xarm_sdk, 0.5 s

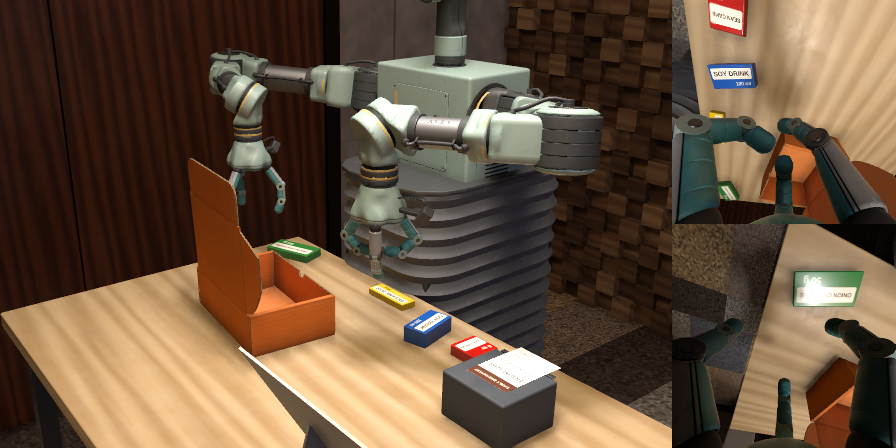R 352 -262 117, 1 1 -100, 18 98 1, 102, tips 0 -59 147, 51 30 147, -51 30 147. L 409 241 150, 0 0 -100, 74 67 0, 9, tips 0 0 147, 16 -9 109, -17 -10 109. Base. Camera 1166 1147 657, -56 -76 -34, -80 60 -1
right.set_servo_cartesian([352.3, -261.5, 116.7, 179.4, 0.4, 169.5])
right.set_gripper_position(610)
right.move_thumb(0.0, -59.2, 147.0)
right.move_index(51.1, 29.5, 147.1)
right.move_middle(-50.7, 29.8, 146.9)
left.set_servo_cartesian([409.5, 241.0, 150.3, 179.8, 0.1, 131.9])
left.set_gripper_position(56)
left.move_thumb(0.0, -0.1, 146.6)
left.move_index(16.3, -9.5, 108.6)
left.move_middle(-16.5, -9.7, 108.7)
base.move(0.0, 0.0, 0.0)

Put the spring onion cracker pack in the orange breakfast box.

right.set_servo_cartesian([340.2, -277.5, 115.5, 179.9, 0.1, 169.1])
right.set_gripper_position(616)
right.move_thumb(0.0, -59.4, 146.9)
right.move_index(50.7, 29.2, 146.9)
right.move_middle(-51.3, 29.9, 146.9)
left.set_servo_cartesian([410.0, 240.9, 149.8, 179.8, 0.1, 131.9])
left.set_gripper_position(57)
left.move_index(16.4, -9.5, 108.5)
left.move_middle(-16.6, -9.7, 108.6)
